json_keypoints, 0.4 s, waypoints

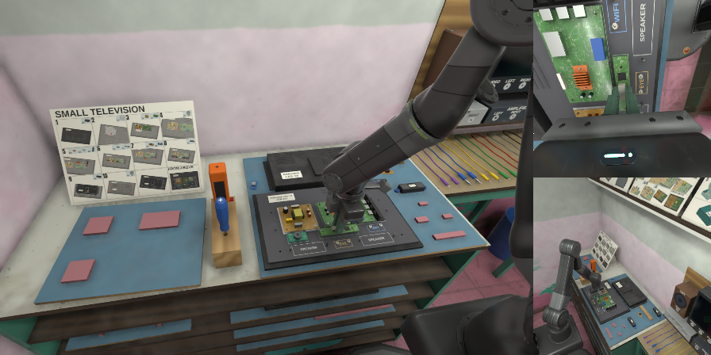R 410 189 59, 0 0 -100, -100 0 0, 11. Base. Camera -12 459 637, 74 -12 -66, -16 -99 0
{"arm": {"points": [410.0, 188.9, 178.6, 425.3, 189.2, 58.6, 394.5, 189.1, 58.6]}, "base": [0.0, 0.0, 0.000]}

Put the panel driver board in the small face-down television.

{"arm": {"points": [408.9, 188.6, 169.9, 418.9, 189.0, 49.9, 398.9, 188.9, 49.9]}, "base": [0.0, 0.1, 0.000]}
